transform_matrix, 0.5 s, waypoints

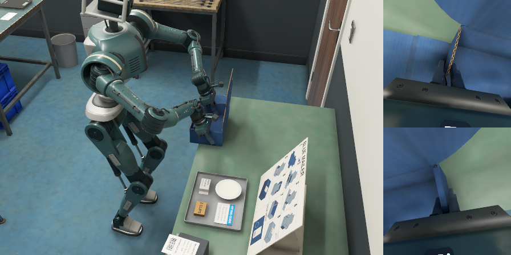R 496 -114 828, 46 1 -89, 1 -100 0, 9. L 476 115 826, 45 1 -89, 3 -100 0, 17. Base. Camera 710 -1486 2080, -17 74 -65, 98 22 -1
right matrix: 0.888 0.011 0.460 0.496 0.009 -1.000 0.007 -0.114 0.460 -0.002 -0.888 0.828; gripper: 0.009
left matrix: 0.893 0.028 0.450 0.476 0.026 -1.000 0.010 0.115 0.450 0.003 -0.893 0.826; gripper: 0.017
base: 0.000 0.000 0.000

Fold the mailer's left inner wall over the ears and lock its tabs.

right matrix: 0.875 0.002 0.485 0.500 0.000 -1.000 0.005 -0.116 0.485 -0.004 -0.875 0.817; gripper: 0.000
left matrix: 0.930 0.007 0.367 0.443 0.018 -0.999 -0.027 0.126 0.367 0.032 -0.930 0.905; gripper: 0.027
